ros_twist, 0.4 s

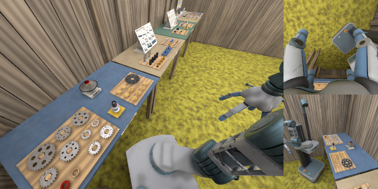R 103 -373 255, 0 0 -100, 0 100 0, 160, tips 0 -93 158, 93 0 158, 0 93 158, -93 0 158. Base. Camera 14 140 673, 62 -19 -76, -30 -95 0

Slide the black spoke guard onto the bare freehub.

twist: {linear: {x: 0.000, y: 0.000, z: 0.000}, angular: {x: 0.00, y: 0.00, z: 0.00}}
gripper: {position: 0.160}
thumb: {thumb_x: 0.000, thumb_y: 0.000, thumb_z: 0.000}
index: {index_x: 0.000, index_y: 0.000, index_z: 0.000}
middle: {middle_x: 0.000, middle_y: 0.000, middle_z: 0.000}
ring: {ring_x: 0.000, ring_y: 0.000, ring_z: 0.000}
cmd_vel: {linear: {x: 0.108, y: 0.000}, angular: {z: -0.003}}
